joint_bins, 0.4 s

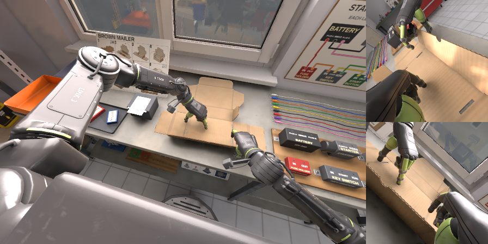R joints 18 44 -54 127 -1 -62 54, 417 -117 37, 28 8 -96, 92 27 29, 41, tips 15 8 117, 15 85 118, 6 44 75, -10 40 67, -22 39 60. L joints 89 22 -128 71 -27 40 91, 497 64 15, 1 -2 -100, 13 99 -2, 67, tips 17 11 122, 16 -97 126, 6 -44 74, -10 -40 66, -22 -39 60. Torso joints 395. Base. Head 16 54. Camera 89 20 594, 56 16 -81, 28 -96 0

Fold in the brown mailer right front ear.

133 150 134 119 165 143 118 109 128 128 128 128 128 128 128 128 128 128 128 128 128 128 128 128 128 128 128 128 128 128 167 127 128 128 128 126 128 128 128 128 128 128 128 128 128 128 128 128 128 128 128 128
